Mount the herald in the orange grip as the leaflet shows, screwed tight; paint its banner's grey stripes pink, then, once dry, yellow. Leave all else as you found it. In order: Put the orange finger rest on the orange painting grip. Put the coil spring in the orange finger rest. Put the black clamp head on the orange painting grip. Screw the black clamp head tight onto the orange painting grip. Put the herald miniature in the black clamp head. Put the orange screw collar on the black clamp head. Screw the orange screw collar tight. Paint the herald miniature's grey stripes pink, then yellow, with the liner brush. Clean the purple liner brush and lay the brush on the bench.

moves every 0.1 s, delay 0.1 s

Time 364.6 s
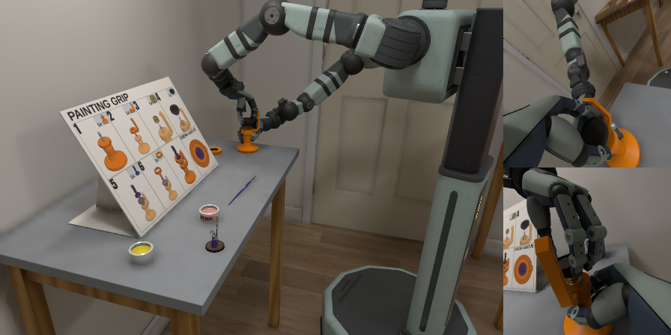C523 R496602555467543416407498536024t513519605i518556605m504556605r490556602e592546603 L496586555514599491446500416045t513491604i521434605m505433605r492466549e518503511

L501499499499440500500t499502500r500500505
L501500498499439501500t499499500i500499500m500499500r500500504
L501500498499440501500t500498500r500500503
L502500499499443501500t500498500
L502499500499449500500
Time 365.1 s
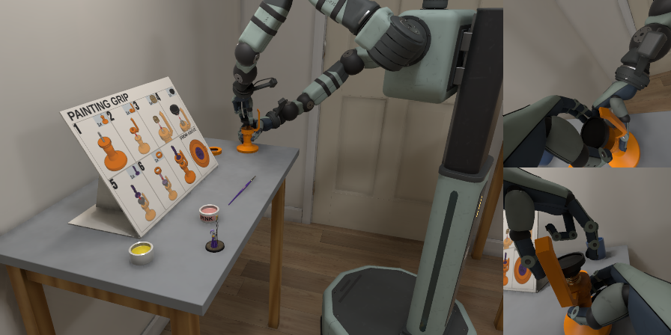C523 R496602555467543416407498536024t513519605i518556605m504556605r490556602e592547603 L496586555514599507546499411052t513493604i520429606m505429605r492466554e530481514

L502499500500468501500
hold
L501500500500498500500
hold
hold
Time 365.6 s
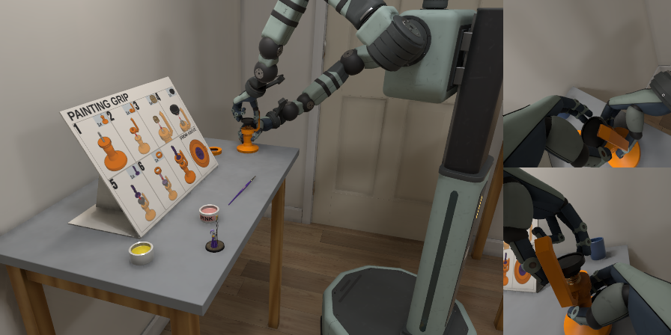C523 R496602555467542416407498535024t513519605i518556605m504556605r490556602e592547603 L496585554509599513583500444051t513493604i520429606m505429605r492466555e539476521

Lt500498500i500501500m500502500
L501500501500501500500t500495500i500505500m500505500
L501500500500502500500t500495500
L501500500500502500500t500495500i500504500m500505500
L501500500500503500500t500501500i500505500m500505500
L500499500500507500500i500505500m500505500
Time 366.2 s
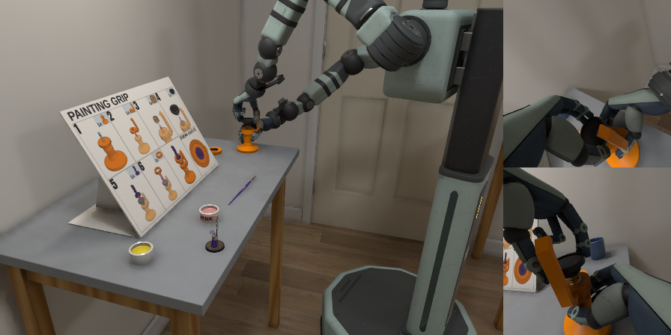C523 R496602555467542416407498535024t513519605i518556605m504556605r490556602e592547603 L496586555509599512581500442043t513489604i520434606m505434605r492466555e538476521

L500499500500524500500i500506500m500500499
L501500501500543500500t500495500i499501500m500501500
L500500500501556500500t500489499i499502499m500503499r500500499
L500499500502560500500t500484498i499504499m500506499r500500497
L501499501502562500500i500506499
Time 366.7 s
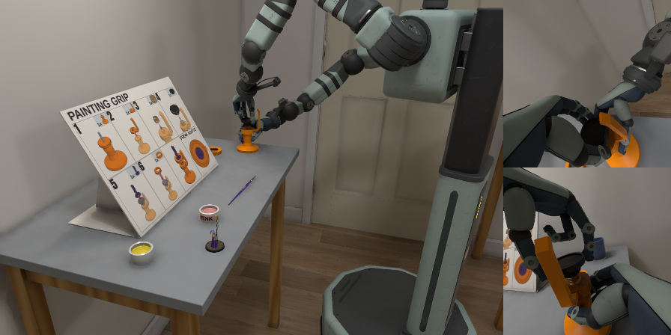C523 R496602555467543416407498536024t513519605i518556605m504556605r490556602e592547603 L496586555514599505541499409042t514490605i520436606m505435605r492466555e529482514

L502499501501562500500i500507499m500507498
L502499501500557500500t498486498r500500498
L502499501500551500500r500500498
L502499500500543500500r500500498
L500499499501525501500
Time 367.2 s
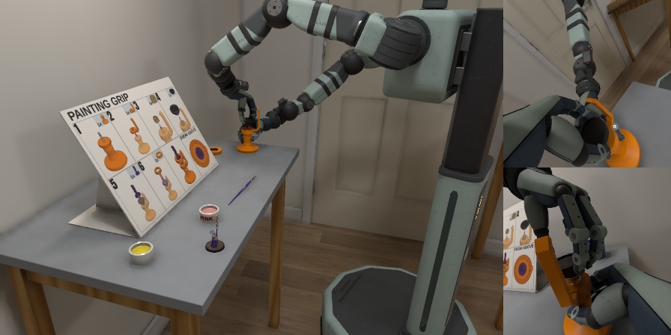C523 R496602555467543416407498536024t513519605i518556605m504556605r490555602e592546603 L496586555513599490442500419040t514489604i520437605m505436605r492466551e518504511

Lr500500498
L502499500500501500500
L502499500
Lm500508498r500499499
hold
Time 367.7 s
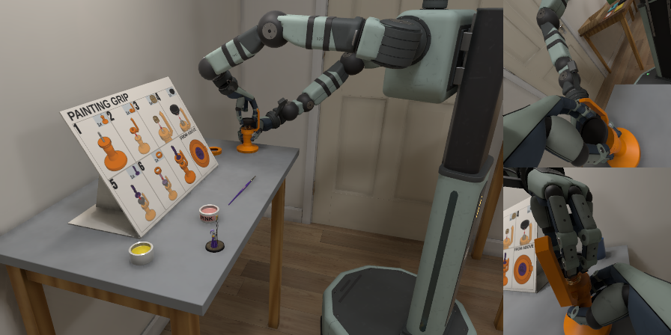C523 R496602555467543416407498536024t514519605i518556605m504556605r490556602e592546603 L496586555510599488425500434040t514488604i521436605m505435605r492466549e516513509

Lt499491499i499505499m500506499
Lt500497500i500502500m500502500r500501500
L501499500499498500500t500501500i500499500m500499500
L501499500499496500500
L502499501500491500500t499501500
L503499502500477500500t500502500i499500500m500500499
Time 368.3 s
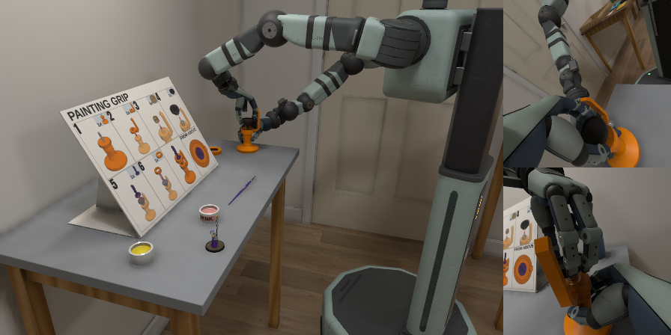C523 R496602555467543416407498536024t513519605i518556605m504556605r490556602e592546603 L496586555511599488427500432043t514489604i521434606m506433605r492467548e516513509

L502498502500463500500t500504500i500497500m500497500
L501498501500452500500t500505500i500496500m500496500
L500499499499445500500
L500499498499440500500t500502500
L501499498499438500500t500499500i500498500r500500503
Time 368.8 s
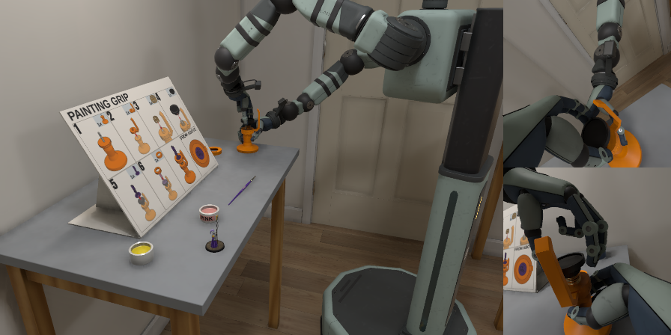C523 R496602555467543416407498536024t513519605i518556605m504556605r490556602e592546603 L496586555516599499496500400052t513494604i521431606m505430605r492467548e523493513

L502500499499440501500t500498500r500500504
L502500499499443501500i499499500r500500505
L502500500499451501500r500500504
L502499500500471500500t499499500r500500503
hold
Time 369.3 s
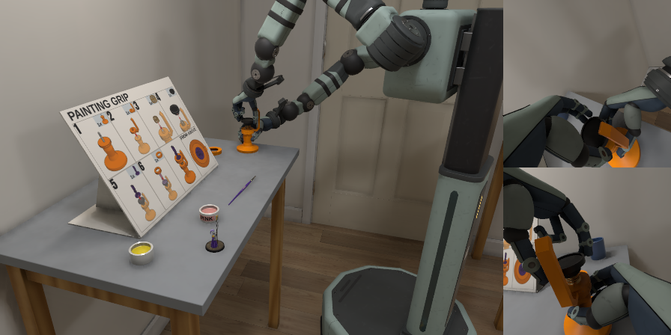C523 R496602555467542416407498535024t513519605i518556605m504556605r490556602e592547603 L496586555509599512580500441051t513493604i520429606m505430605r492467554e538477521

hold
hold
Lt500496500i500503500m500504500
L501500501t500495500i500505500m500505500
L501500501500502500500t500495500m500505500
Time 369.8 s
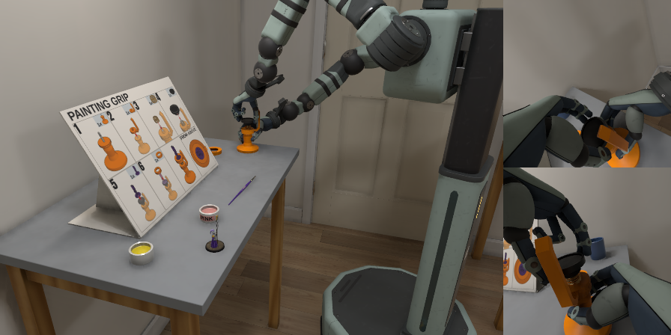C523 R496602555467542416407498535024t513519605i518556605m504556605r490556602e592547603 L496585555509599513582500443048t513491604i520430606m505431605r492467555e540477523

Lt500501500i500505500m500505500
L500499500500503500500t500501500i500505500m500505500
Rt499515496i499492498m499496498r500499500 L500500500500507500500i500505500m499500500
L501500500500524500500i500506500m500499500
L501500501500543500500t500497500i500501500m500502500
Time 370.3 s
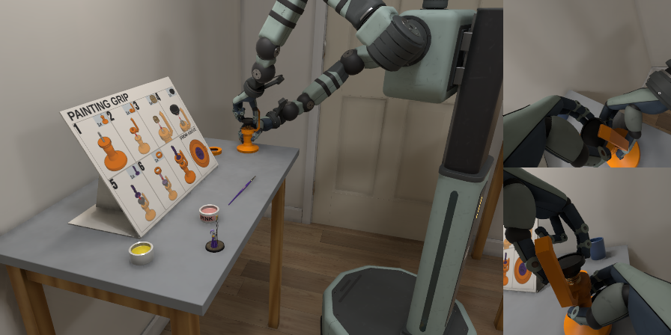C523 R496602555467542416407498535024t513519605i518556605m504556605r490556602e592547603 L496586555510599512577500436043t512492605i520437606m505435605r492467555e538477522

L500499500501556500500t500491499i500503499m500505499r500499499
L500499500502560500500t500486499i499505499m500507499r500500498
L501499500502561500500t500485498i499506498m500506498r500500497
L501499501501560500500t499485498i499508498m500507498
L501499501501555500500r500500498
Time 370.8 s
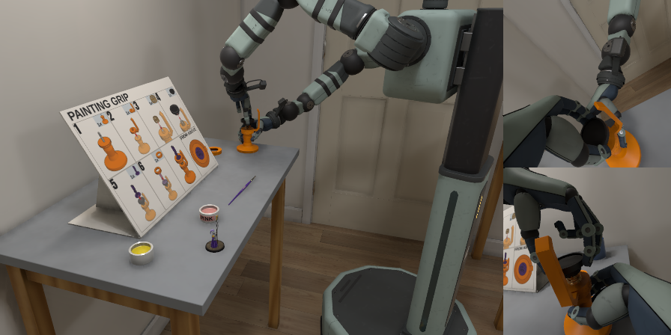C523 R496602554467543416407498536024t513520605i518556606m503556605r490556602e592547603 L496586555516599498488500401040t514490604i520438605m505437605r492466553e524490513

L502499500501548500500i500508499r500500498
L502499500500542501500r500500498
L501499499500529501500
L500499499500513501500r500500498
hold
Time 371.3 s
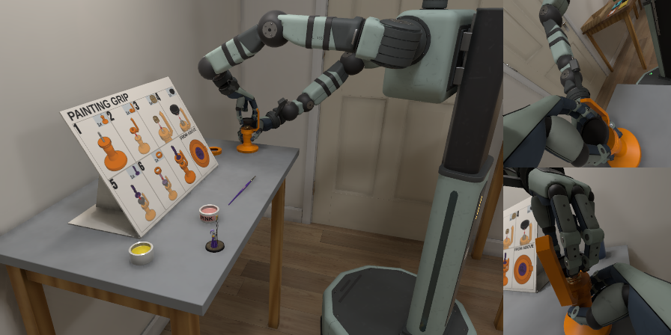C523 R496602555467542416407498536024t513520605i518556606m503556605r490556602e592546603 L496586555511599488426500433040t514489604i521438605m505437605r492466550e516513510

Lt498487498m500508498r500499498
L502499500500500500500
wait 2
Lr500499499
hold
Lt499494499i499504499m500504499
L501499500500498500500t501500500i500501500m500501500r500501501
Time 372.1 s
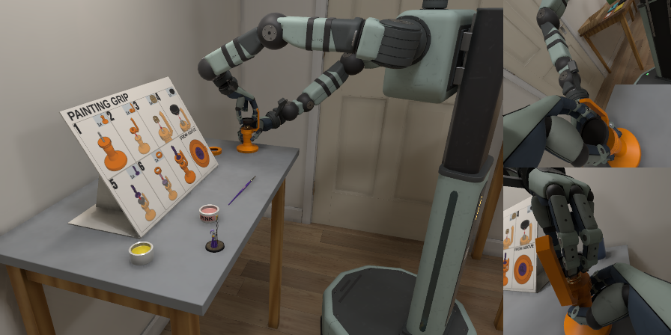C523 R496602555467542416407498536024t513520605i518557606m503556605r490556602e592547603 L496586555510599488425500434040t513489604i521438605m505436605r492465547e516514509

L501499500500497500500t500501500i500499500m500499500r500501501
L501499499500496500500e500492498
L502499500499486500500t499501500i500499500m500499500
L502499500499469500500t499502500
L501498501499457500500t500505500i500495500m500495500
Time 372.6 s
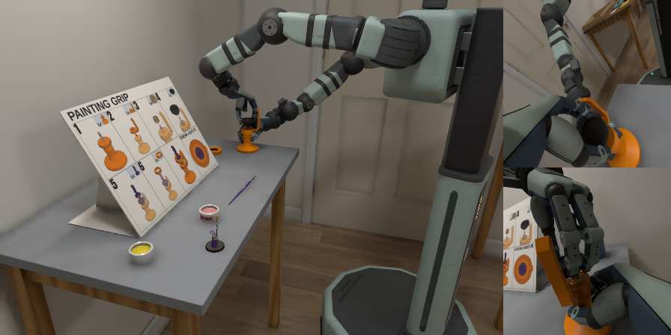C523 R496602555467542416407498536024t513520605i518556606m503556605r490556602e592546603 L496586555512599489431500428043t514491604i521435606m506434605r492466548e516510509

L500498500500448500500t500503500i499493500r500501504
L500499499500442501500t500501500i499495500r500501505
L501500498499439501500t500499500r500501505
L502500498499439500500t500498500r500500504
L502500499499442500500
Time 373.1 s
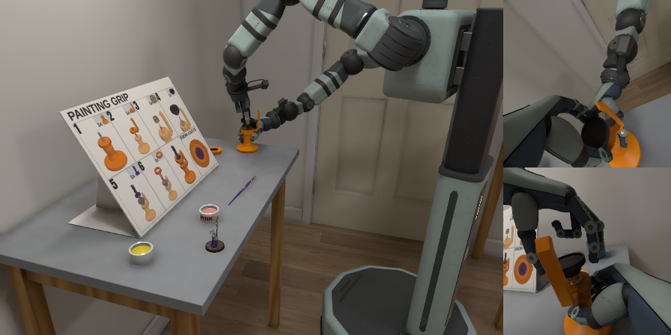C523 R496602554467542416407498536024t513520605i518556606m503556605r490556602e592547603 L496586555515599502518500402052t513494604i520429606m506429605r492467552e526486513

L502500499499445500500t499499500
L502499500500460501500
L502499501500481501500r500500501
hold
L500500500
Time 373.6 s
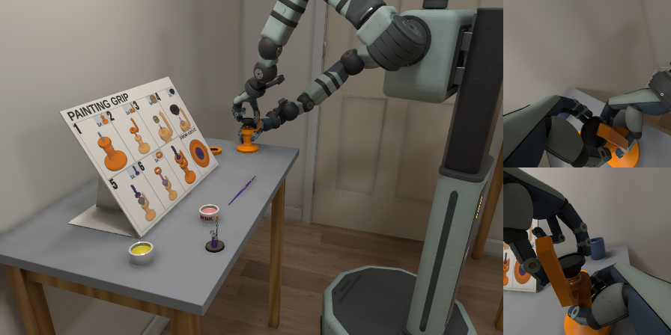C523 R496602555467542416407498535024t513520605i518556606m503556605r490556602e592547603 L496586555509599513582500443051t512492604i520429606m506429605r492467555e539476521

L500500500500500500500t500499500i500499500m500501500
Lt500496500i500503500m500504500
L501500500500501500500t500494500i500504500m500505500
Lm500505500
L501499500500502500500t500501500i500505500m500505500
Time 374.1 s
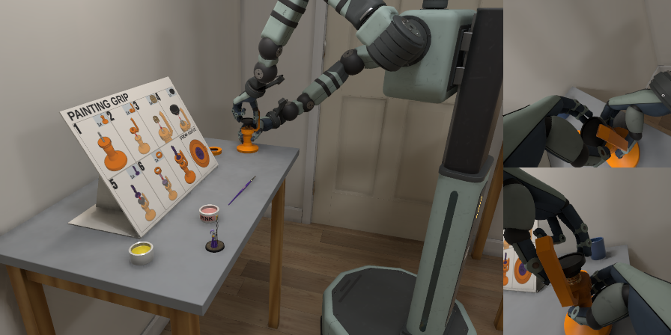C523 R496602555467542416407498535024t513520605i518556606m503556605r490556602e592547603 L496586555509599513582500443046t512490604i520431606m506432606r492467556e539477521

L501499500500503500500t500501500i500505500m500505500
Rt498514496m501496499 L501499500500504500500i500505500m500500499
L501500500500516500500t500499500i500501499m500501499
L501500501500536500500t500493500i500502499m500503499r500500499
L500499501501552500500t500488499i499505499m500507499r500500498
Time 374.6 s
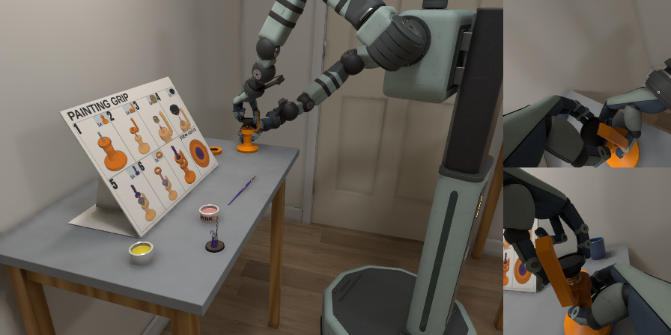C523 R496602555467542416407498535024t513520604i518556606m504556605r490556602e592547603 L496586555510599511575500434043t513491604i520436606m505434605r492467556e537477519

L500499501501559500500t500486498i499507499m500507498r500500497
L500499501501561500500
L501499501501562500500t499486498m500507498r500500498
L501499501501559500500r500500498
L502499500501552500500m500507499r500500498
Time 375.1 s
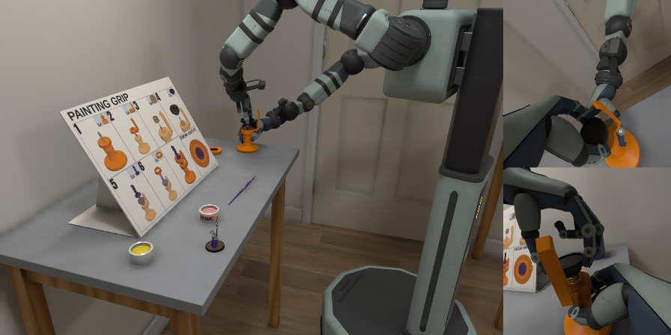C523 R496602555467543416407498536024t513520604i518556606m504556605r490556602e592546603 L496586555516599497484499401040t514489604i520437605m505436605r492467553e523492512

L502499500501547500500r500500498
L501499499500533501500
L500499499500515501500t498486498r500500498
L501499500
hold
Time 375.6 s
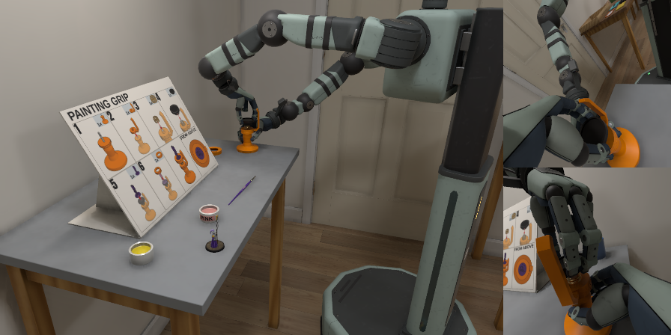C523 R496602555467542416407498536024t513520604i518556606m504556605r490556602e592546603 L496586555510599488425500434040t514488604i520436605m505435605r492467550e516513509

L502499499500500500500t498488498i500508499r500499499
hold
hold
hold
Lm500509498r500499499
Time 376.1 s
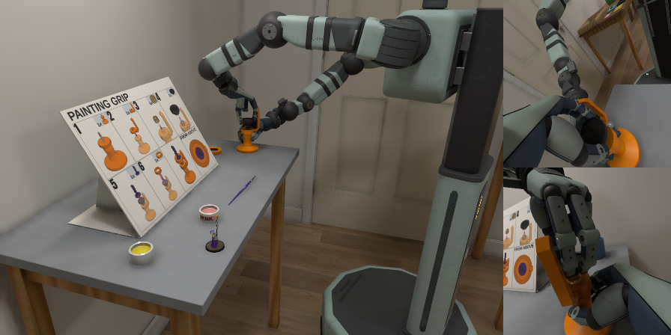C523 R496602554467542416407498536024t513520604i518556606m504556605r490556602e592547603 L496586555510599489424500435039t513488604i521436605m506435606r492466548e516514509

Lt499494500i499504500m500505499
L501499501499498500500t500499500i500501500m500501500r500501500
L501499501499496500500t500501500i500499500m500499500r500501501
L502498501499495500500
L503498501500488500500t500501500i500499500m500499500e503482502
L503498501500474500500t500501500
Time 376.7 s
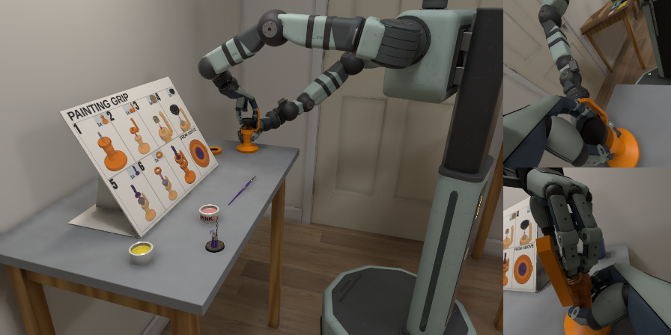C523 R496602555467542416407498536024t513520604i518556606m504556605r490556602e592546603 L496586555511599488428500431043t513489604i521434605m506433606r492466548e516512509

L503498500500462500500t500505500i500496500m500496500
L501499500499453500500
L500499500499446500500
L500499499499441500500t500500499i499498500r500500503
L501499499499438501500t500499500r500501505
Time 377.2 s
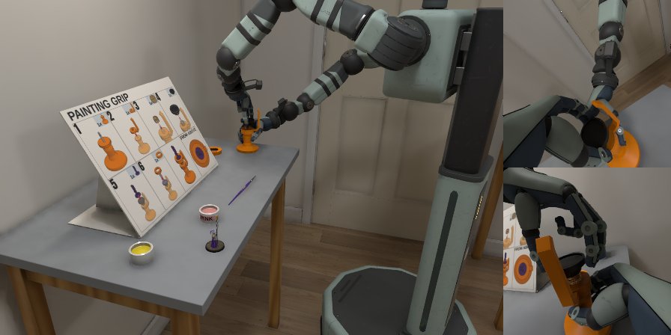C523 R496602554467542416407498536024t513520604i518556606m504556605r490556602e592546603 L496586555516599499498500400051t513494604i521431605m506429606r492466549e523491512

Rt500514496r499499500 L502500499499440501500t500498500
L502500499499443500500r500500504
L502500499500452500500
L502499500500472501500m500500499
Lr500500501
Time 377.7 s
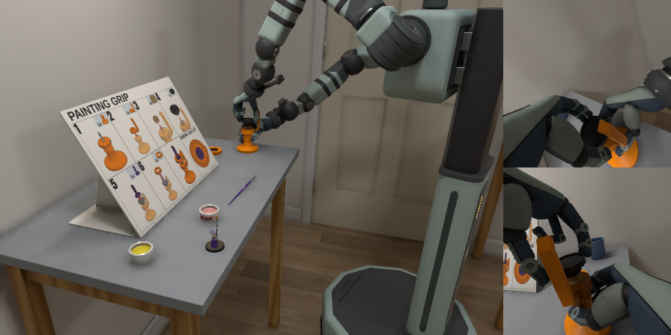C523 R496602554467542416407498535024t513520604i518556606m504556605r490556602e592547603 L496586554509599513581500441050t513492604i520430606m506429606r492466555e537477519

hold
hold
L500500501500501500500t500497500i500502500m500502500
L500501501t500494500i500505500m500505500
L500501500500502500500
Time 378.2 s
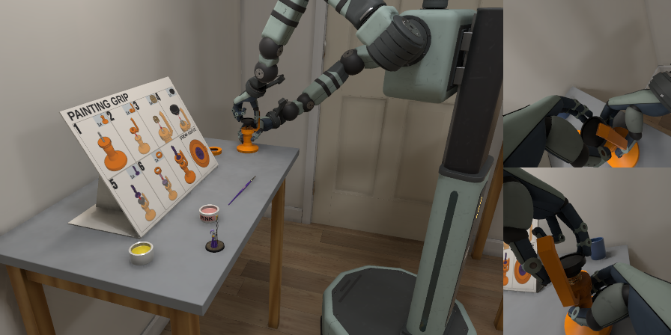C523 R496602554467542416407498535024t513520604i518556606m504556605r490556602e592547603 L496586555509599513582500443048t513491604i520431606m506430605r492466555e539476521

L500500500500503500500t500495500i500505500m500505500
L500499500500503500500t500501500i500505500m500505500
L501499500500506500500t500498500i500501500m500501500
L501500501500524500500t500492499i499502499m500502499r500500499
L501500501500544500500t500486498i499504499m500503499r500500497
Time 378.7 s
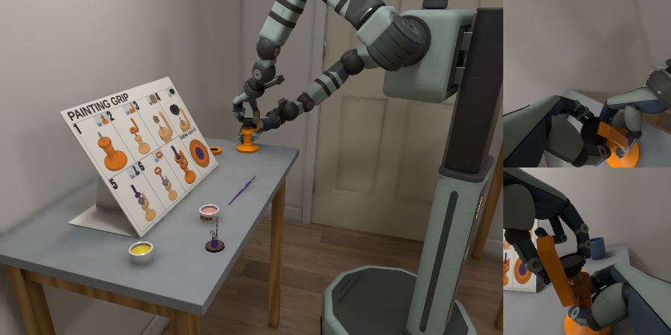C523 R496602555467542416407498535024t513520604i518556606m504556605r490556602e592547603 L496586555510599512577500436043t513490604i520435606m506434605r492466555e537477520

L500499501501556500500t500486498i499505499m500505499
L500498501502560500500t500486498i500506499m500506499
L500499502502562500500t499486498r500500498
L501499502501562500500r500500498
L502499501501557500500r500500498
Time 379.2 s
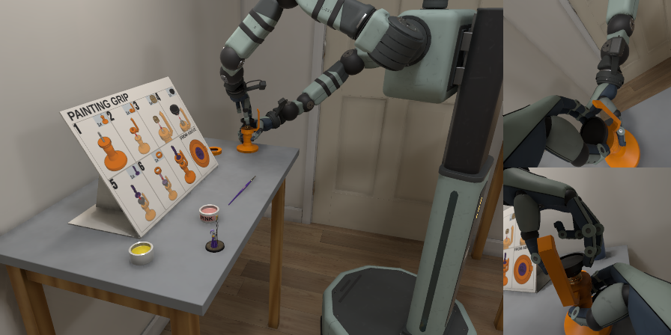C523 R496602555467543416407498536024t513520604i518556606m504556605r490556602e592547603 L496586555516599498487500401040t514488604i520436605m505435605r492466552e524490512

L503499501501551500500
L502499500500543500500r500500498
L501499499500525501500
hold
L502499500500501500500t498487498r500499498
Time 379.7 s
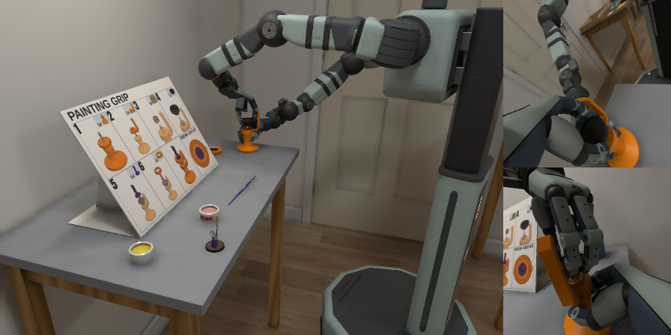C523 R496602555467542416407498536024t513520604i518556606m504556605r490556602e592546603 L496586555510599488425500433040t514487604i521435605m506434605r492466549e516513509

hold
hold
R503501499t500510498i500494498m500497499 L502499500
R503499499t500503500i500498500m500499500r500499500 Li499507499m500507498r500499500
R503498499t500499500i500501500m500501500r500501500
R502497499
